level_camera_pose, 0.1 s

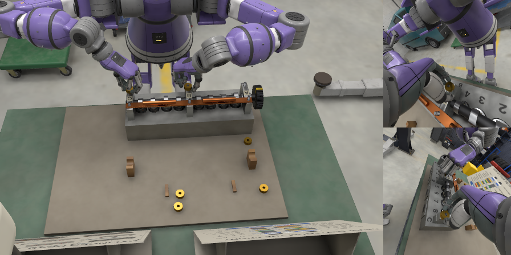R -189 849 894, 0 100 0, 95 0 -31, 15, tips 9 33 123, 24 63 125, 6 62 124, -10 42 56. L -1 849 906, 0 100 0, 80 0 -60, 28, tips 16 -25 124, 24 -68 125, 6 -68 125, -10 -40 66. Base. Camera 1001, 1 76 65, 100 -1 0
R453712474500600500595500469015t500500500i500500500m500500500r500500500 L500712477500600500580500440028t500500500i500500500m500500500r500500500 B500500500

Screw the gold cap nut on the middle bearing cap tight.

R453712474500600500594500467000t514530487i497484495m499486493r500501500
